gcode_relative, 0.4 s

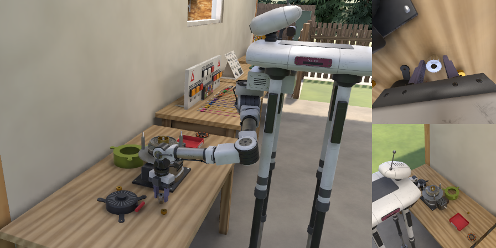R 529 363 29, 0 0 -100, -97 23 0, 44. Base. Camera -17 1576 850, 32 -89 -33, -94 -35 3

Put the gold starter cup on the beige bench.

G91 G1 X-0.1 Y0.1 Z8.8
